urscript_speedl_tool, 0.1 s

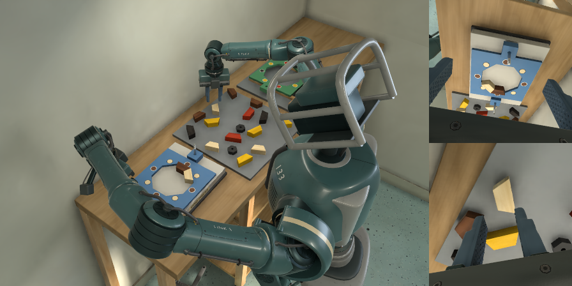R 0 1050 1321, -1 100 0, 99 1 11, 35. L -238 883 747, 17 96 23, -80 0 60, 110. Base. Camera 1139, 0 70 71, 100 0 0

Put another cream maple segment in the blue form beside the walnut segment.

speedl(in_tool([0.022, 0.018, 0.096, 0.00, 0.00, 0.04]), a=5) # right
rq_move(175) # right
speedl(in_tool([0.000, 0.000, 0.000, 0.00, 0.00, 0.00]), a=5) # left
rq_move(0) # left
set_base([0.000, 0.000, 0.00])
